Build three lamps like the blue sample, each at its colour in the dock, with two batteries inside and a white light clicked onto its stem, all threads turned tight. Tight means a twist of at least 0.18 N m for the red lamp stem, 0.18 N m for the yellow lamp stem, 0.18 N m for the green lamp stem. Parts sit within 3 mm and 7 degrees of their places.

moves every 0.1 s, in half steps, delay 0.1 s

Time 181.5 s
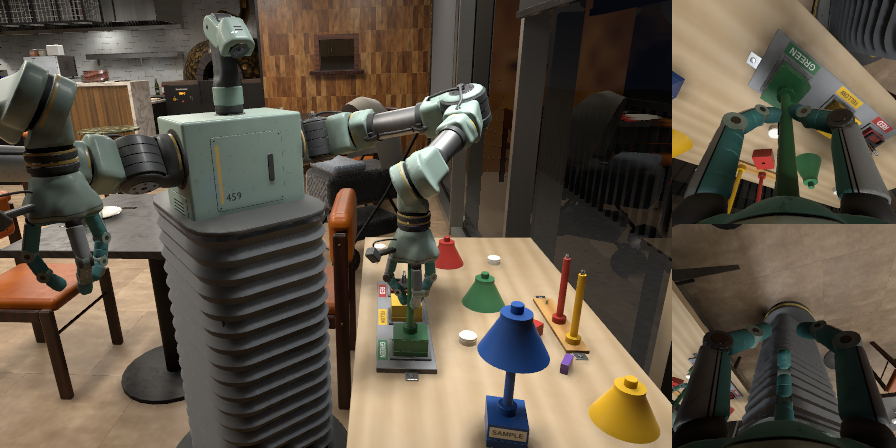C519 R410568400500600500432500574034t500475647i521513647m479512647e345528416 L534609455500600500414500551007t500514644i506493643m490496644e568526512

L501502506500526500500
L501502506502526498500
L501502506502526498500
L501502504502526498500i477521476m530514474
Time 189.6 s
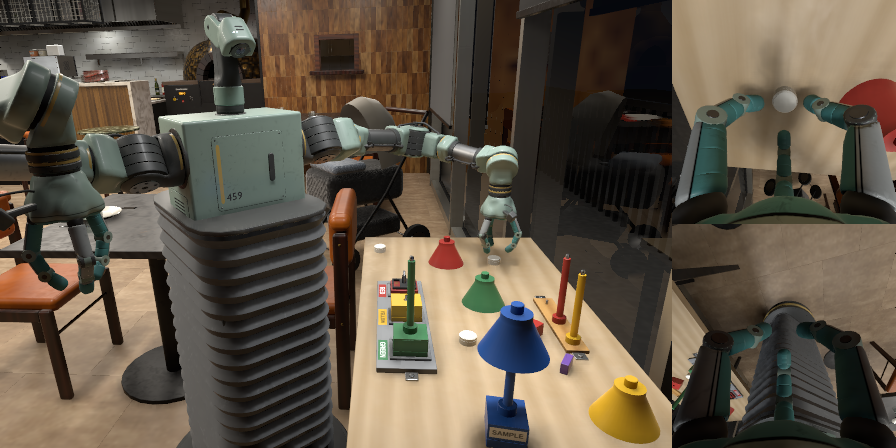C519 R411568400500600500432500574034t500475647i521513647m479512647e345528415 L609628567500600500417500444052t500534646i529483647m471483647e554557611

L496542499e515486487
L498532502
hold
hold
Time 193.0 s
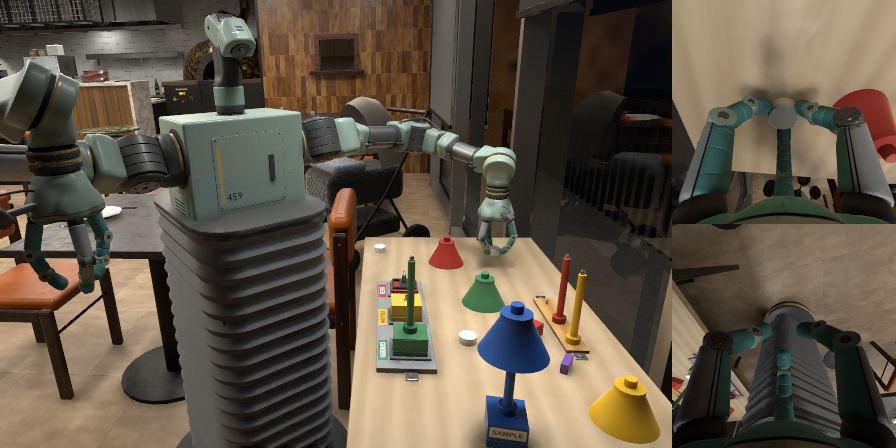C519 R411568400500600500432500574034t500475647i521513647m479512647e345528415 L605625562500600500417500444030t500522646i521488646m481489646e555553610

L433420404
L431422401
L430426401
L428428399
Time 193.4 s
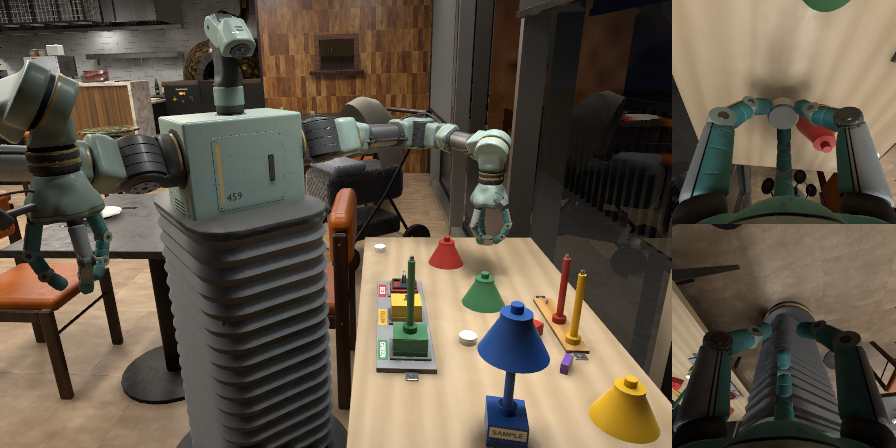C519 R411568400500600500432500574034t500475647i521513647m479512647e345528415 L595612546500600500417500444030t500522646i521488646m481489646e559550607

L428430399
L428430399
L428432399498500502500
L428434397
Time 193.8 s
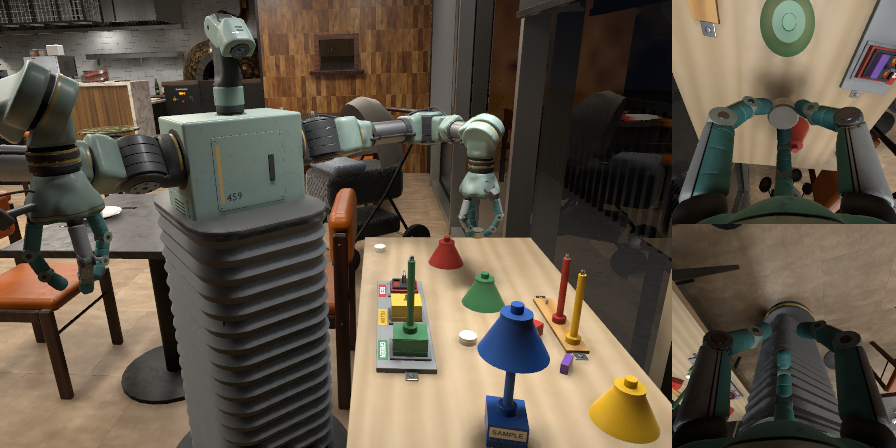C519 R411568400500600500432500574034t500475647i521513647m479512647e345528415 L583600529500600500417500444030t500522646i521488646m481489646e565546597

L428436397e543452406
L426436396e539444393
L426438396
L427440394
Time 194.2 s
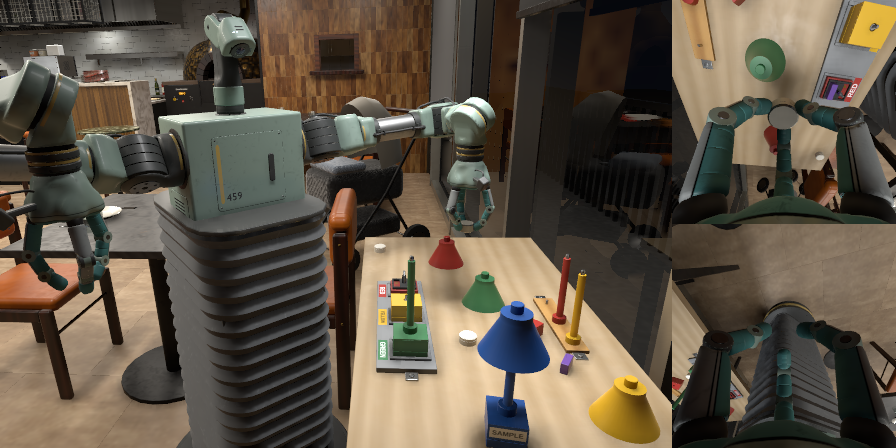C519 R411568400500600500432500574034t500475647i521513647m479512647e345528415 L571590512499600499417499444030t500522646i521488646m481489646e572538582

L427440394
L427442394
L425444394
L425446394m523513487
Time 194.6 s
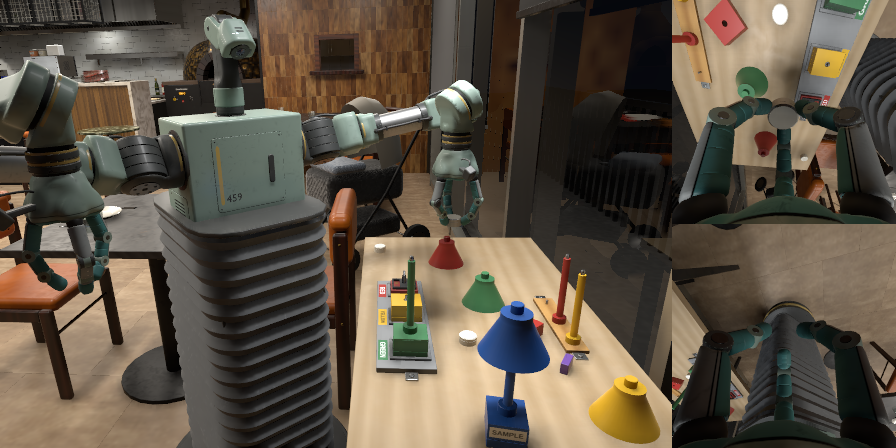C519 R411568400500600500432500574034t500475647i521513647m479512647e345528415 L559580494500600499417499444030t500522646i521488646m481489646e576529563

L423448391
L425450392
L425456392498500502500
L428462397
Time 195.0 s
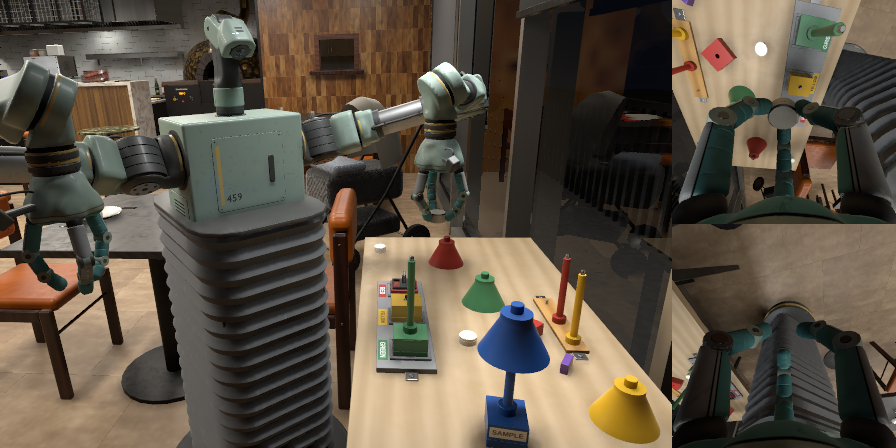C519 R411568400500600500432500574034t500475647i521513647m479512647e345528416 L547572476499600499417499444030t500522646i521488646m481489646e575521540

L434474408
L444488422
L460508445
L476524467
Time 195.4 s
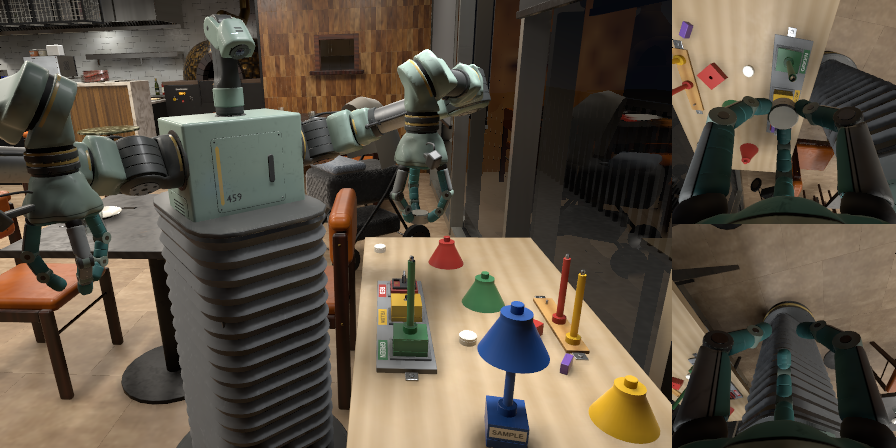C519 R410568399500600500432500574034t500475647i521513647m479512647e345528416 L536567459499600499417499444030t500522646i521488646m481489646e569517522

L490524486498500500500
hold
hold
hold
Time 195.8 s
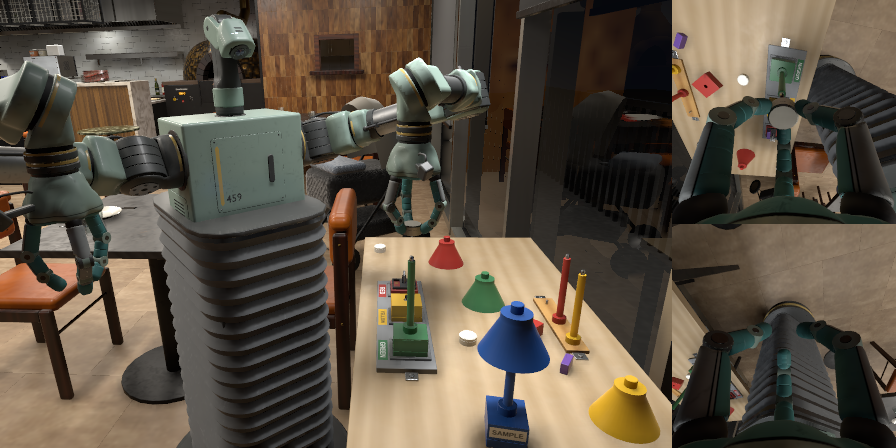C519 R410568400500600500432500574034t500475647i521513647m479512647e345528416 L532571455499600499417498444030t500522646i521488646m481489646e568519517

hold
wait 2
L503500507
hold
hold
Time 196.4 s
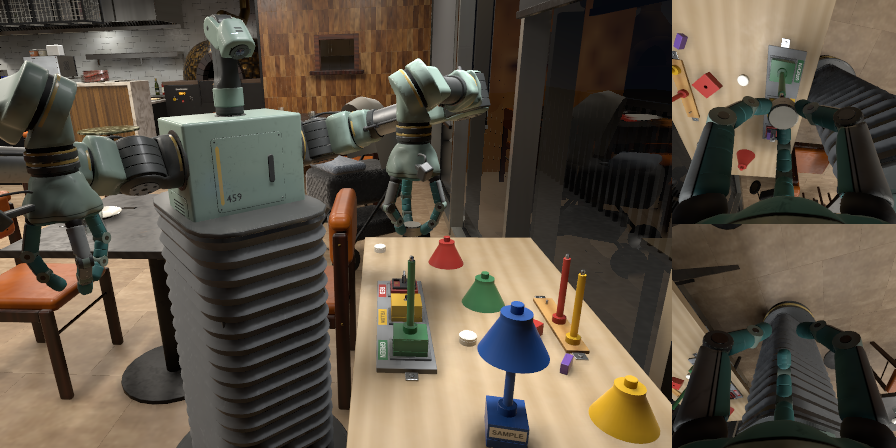C519 R410568400500600500432500574034t500475647i521513647m479512647e345528416 L532571455499600498417498444030t500522646i521488646m481489646e568519517

hold
hold
L501524504496502501500
L503548507
L502560509496500501500
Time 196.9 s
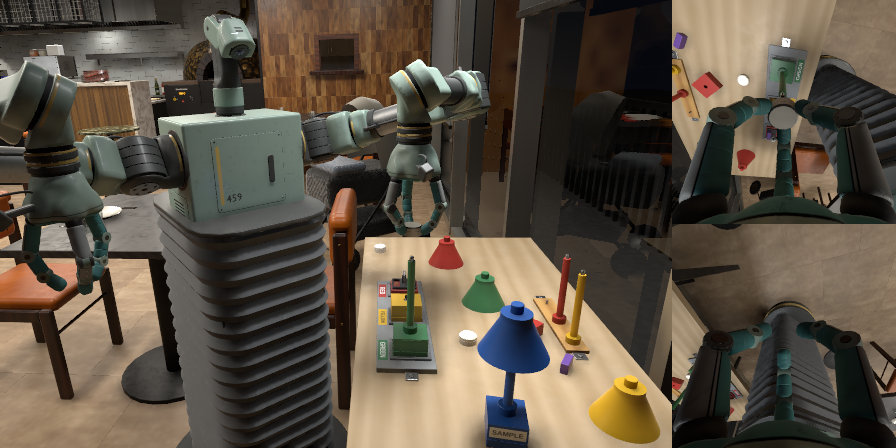C519 R410568400500600500432500574034t500475647i521513647m479512647e345528416 L533572455499600498417498444030t500522646i521488646m481489646e569520517

L503552507
L501538504
L499526504
L500518502
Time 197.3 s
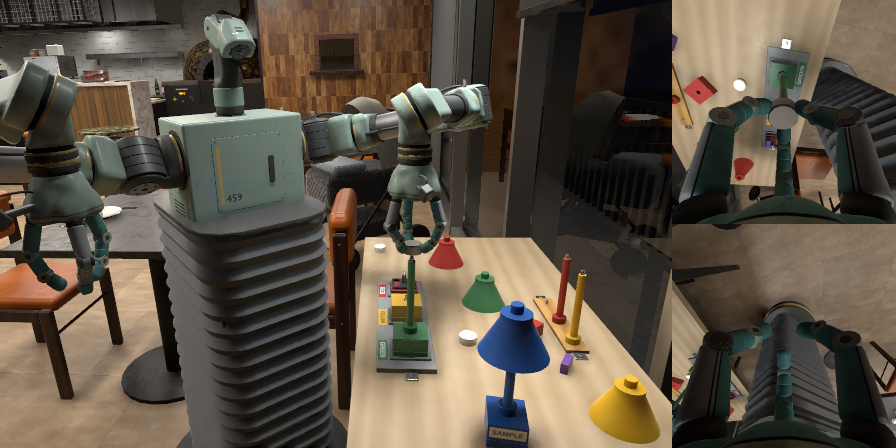C519 R411568400500600500432500574034t500475647i521513647m479512647e345528416 L533581456498600496417497444030t500522646i521488646m481489646e571526518

L500516502
L502518502
L502520502
L502522502
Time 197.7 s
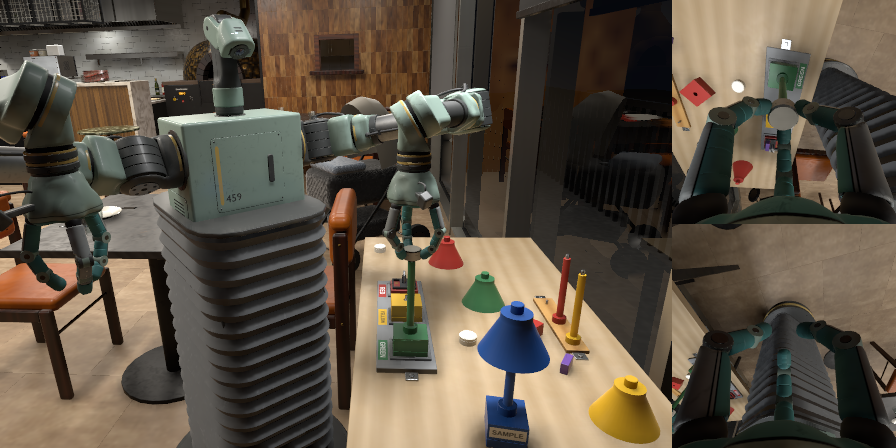C519 R410568400500600500432500574034t500475647i521513647m479512647e345528416 L533583456499600496417496444029t500522646i520488646m481489646e571528518

L502524502
hold
hold
L502508502
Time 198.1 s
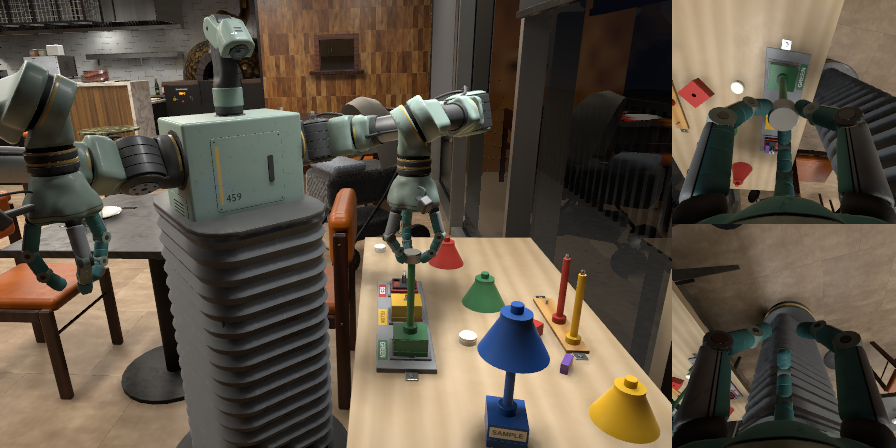C519 R410568400500600500432500574034t500475647i521513647m479512647e345528415 L533585456499600496417496444029t500522646i520488646m481490646e571529518

L502502502t500482492i477514487m523511488
L502498502
L502494502
hold
hold
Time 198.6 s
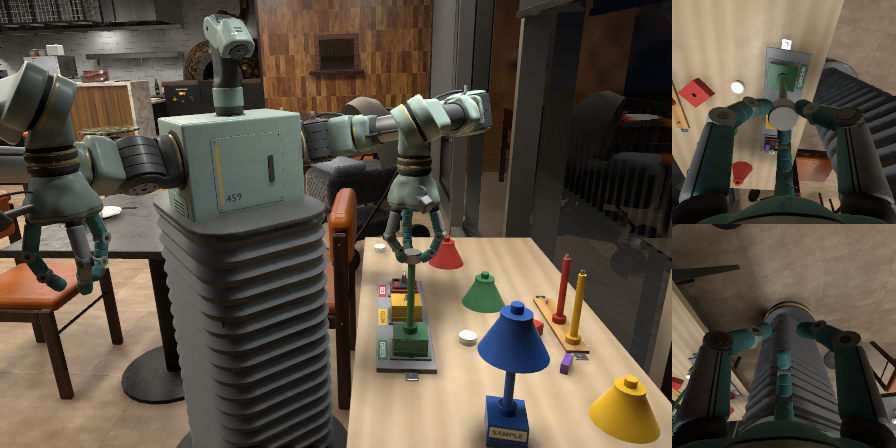C519 R410568399500600500432500574034t500475647i521513647m479512647e345528415 L533585456499600496417497444029t500522646i520488646m481489646e571528518

L499496504
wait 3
Lt500491496i488508494m512506495
Lt500499500i499500500m501500500
Lt500502500i501499500m499499500
Lt500503500i502499500m498499500
Lt500503500i503499500m497498500
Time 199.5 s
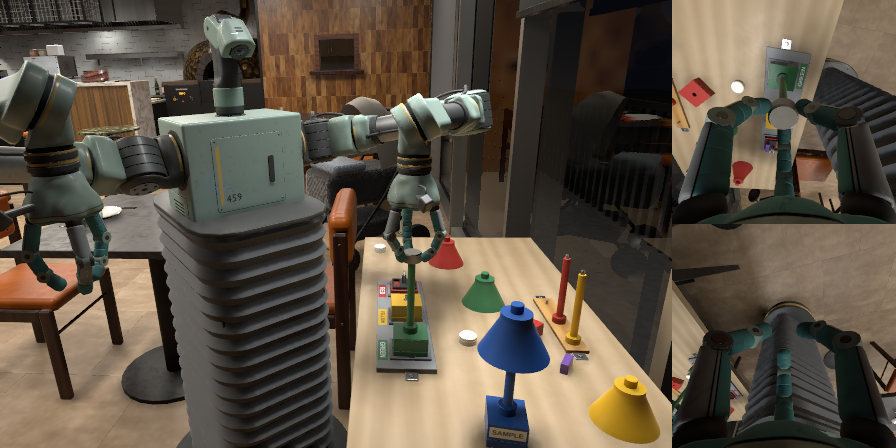C519 R410568400500600500432500574034t500475647i521513647m479512647e345528416 L533584456499600496417497444034t500525646i522487647m479488647e571528518

Lt500505500i504497500m494497500
Lm495497500
hold
Lt500502500
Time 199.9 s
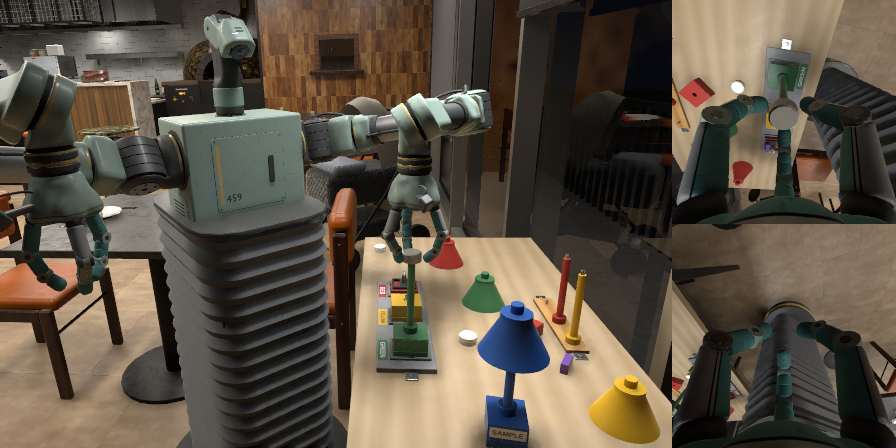C519 R410568400500600500432500574034t500475647i521513647m479512647e345528416 L533584456499600496417497444044t500530646i526485647m474485647e571528518

hold
L500488502
L500470502
L510454512
L526444532
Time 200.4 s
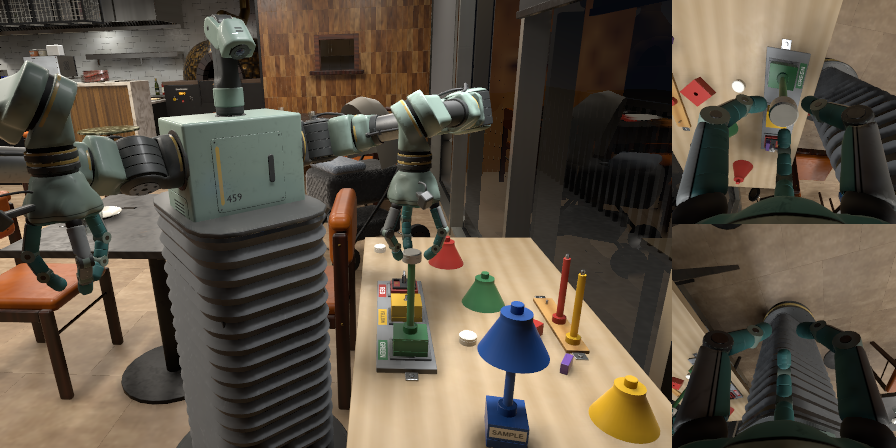C519 R410568400500600500432500574034t500475647i521513647m479512647e345528416 L533582456499600496417497445046t500531646i526484647m473485647e571527518

L553454555
L573474577502500500500
L588500592
L593516597502500498500
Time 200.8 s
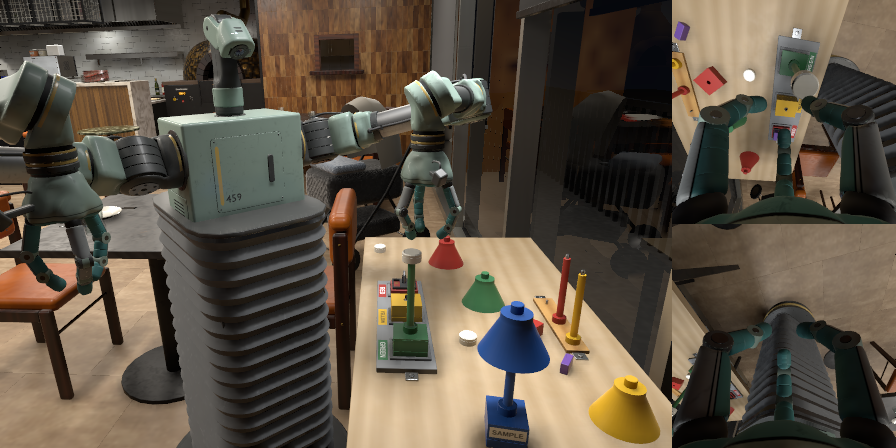C519 R410568400500600500432500574034t500475647i521513647m479512647e345528416 L542576464499600496417497445046t500531646i526484647m473485647e573523527

L593528597502500498500
L592534595
L590542595
L590546595502500498500
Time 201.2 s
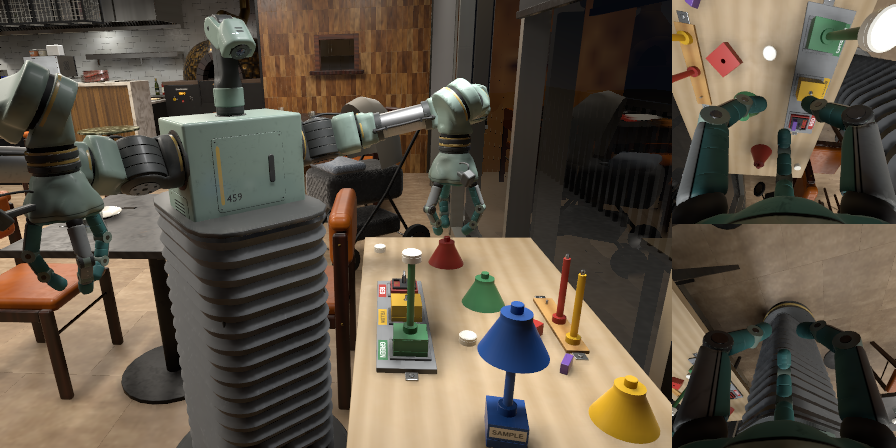C519 R411568400500600500432500574034t500475647i521513647m479512647e345528416 L557580480499600497417497445046t500531646i526484647m473485647e577527547

L586552592
L587556590502500498500
L583560587502500498500
L578566582
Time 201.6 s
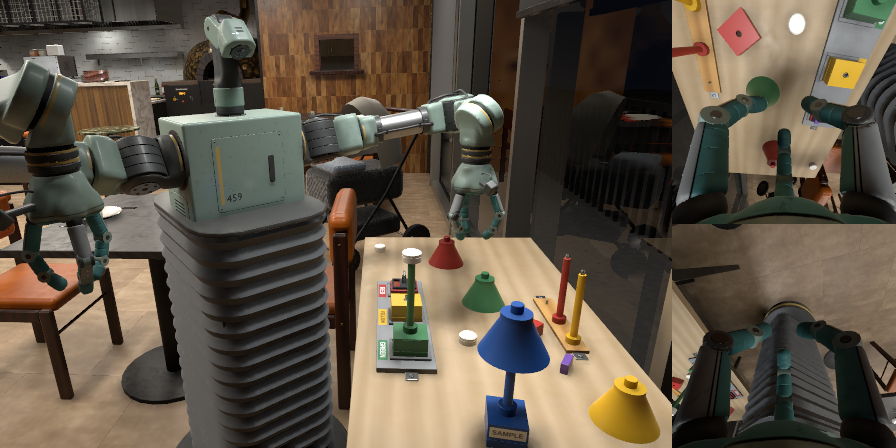C519 R411568400500600500432500574034t500475647i521513647m479512647e345528416 L572589494499600498417498445046t500531646i526484647m473485647e577533564

L568568572502500498500
L554568557502500498500
L537562540
L520556524
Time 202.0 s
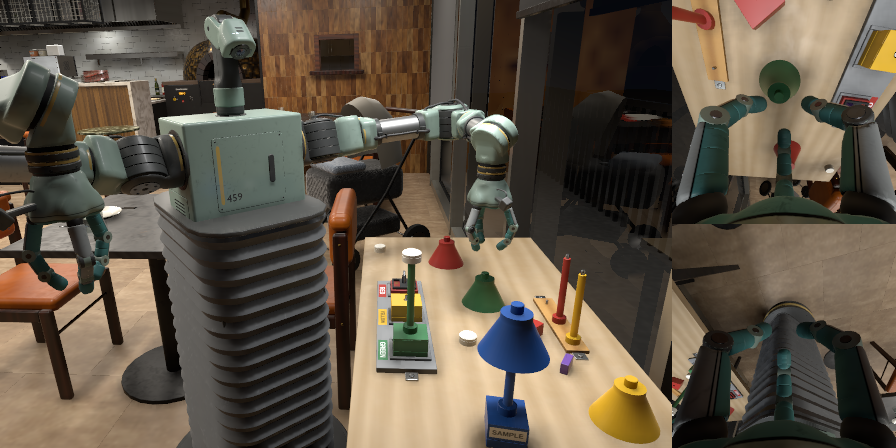C519 R411568400500600500432500574034t500475647i521513647m479512647e345528416 L583601506499600499417499445046t500531646i526484647m473485647e575539575

L506542511
L501526506
hold
hold
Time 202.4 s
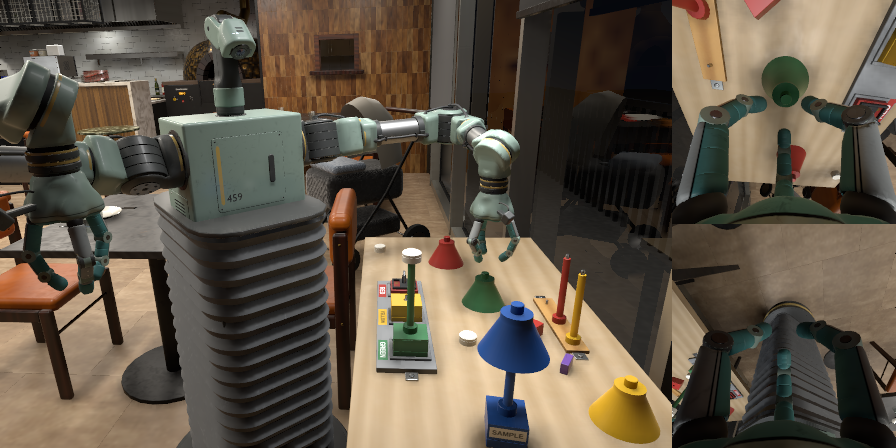C519 R411568400500600500432500574034t500475647i521513647m479512647e345528415 L585608508500600500417500445046t500531646i526484647m473485647e574542577

hold
hold
hold
L498496500
L496496499
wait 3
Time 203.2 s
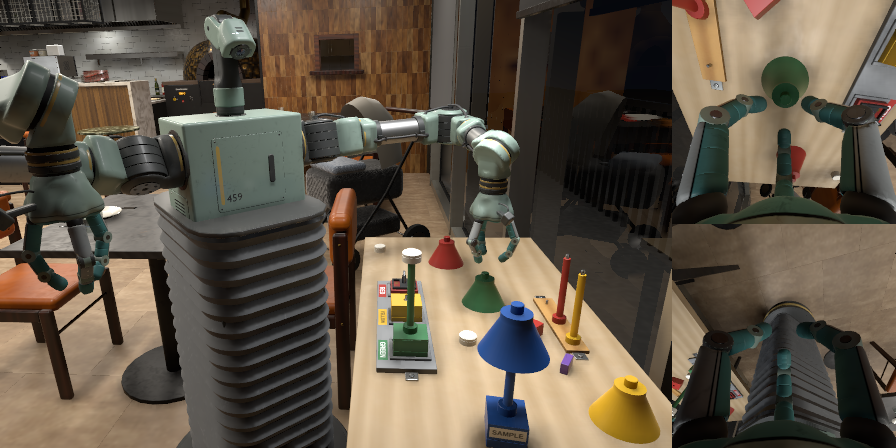C519 R411568400500600500432500574034t500475647i521513647m479512647e345528415 L585608508500600500417500445046t500531646i526484647m473485647e574542577

L497514504t500497500i497502500m504502500
L495532507t500496500i496503500
L495548507t500496500m504502500
L497554506i497502499m504502499
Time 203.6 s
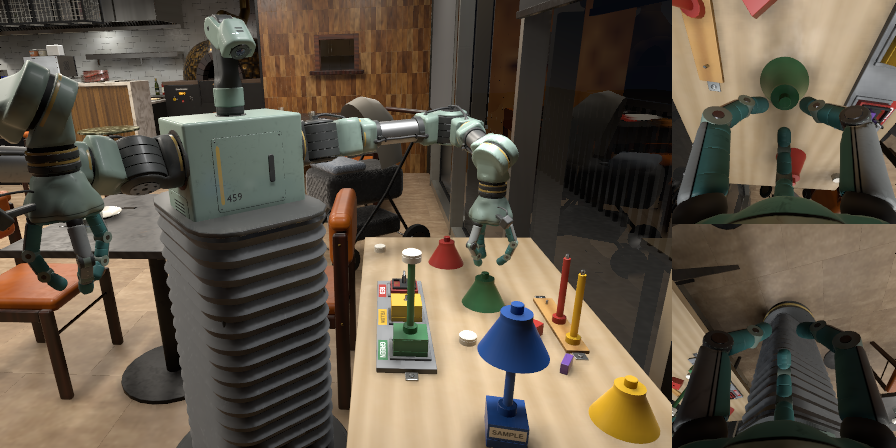C519 R411568400500600500432500574034t500475647i521513647m479512647e345528416 L585611508500600500417500445040t500528646i524486647m476486647e574543577

L497544504t500493498i491505496m510506496
L498532502t500499500i497502499m503502499
L498516502i502499501m498499501
Lm495497502
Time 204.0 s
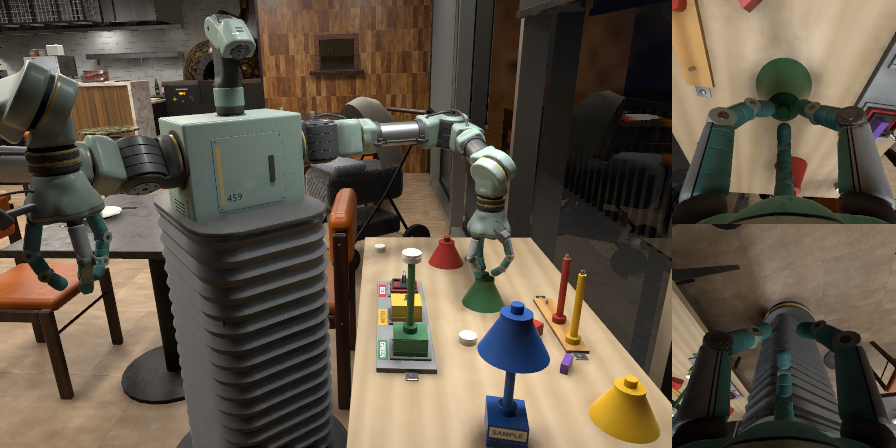C519 R411568400500600500432500574034t500475647i521513647m479512647e345528416 L584619508500600500417500445028t500524645i518490645m482490645e575545577

hold
hold
Lt500497500i497502500m503502500
Lt500496500i496502500m504502500
hold
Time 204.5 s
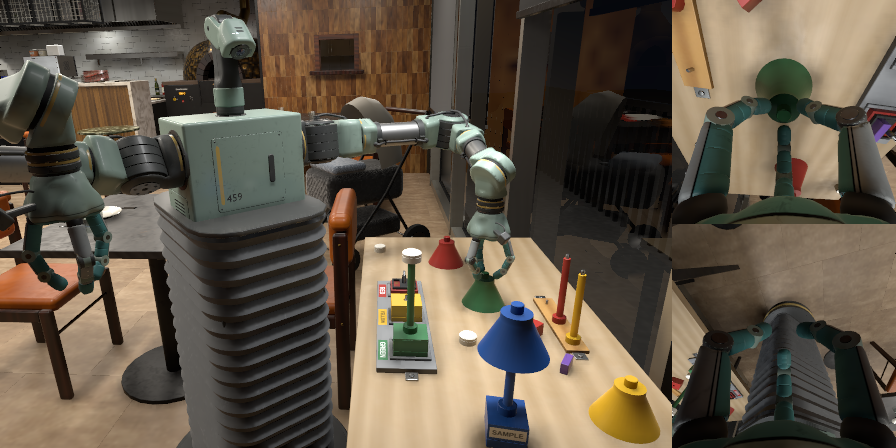C519 R411568400500600500432500574034t500475647i521513647m479512647e345528416 L584619508500600500417500445033t500524646i521488646m479488646e575546577

Lt500496500i496502500m504502500
Lt500496500i496502500m504502500
Li496502500m504502500
Lt500496500i496502500m504502500
